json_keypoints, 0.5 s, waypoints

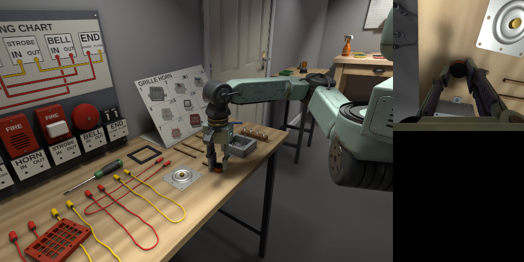R 588 76 27, 0 0 -100, 92 40 0, 32. Base. Camera 131 483 449, 73 -52 -44, -60 -80 -6
{"arm": {"points": [587.7, 75.3, 147.2, 564.2, 65.4, 27.1, 611.9, 86.0, 27.3]}, "base": [0.0, 0.0, 0.000]}

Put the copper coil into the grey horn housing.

{"arm": {"points": [589.9, 67.2, 204.0, 581.0, 64.0, 84.0, 599.6, 71.2, 84.1]}}
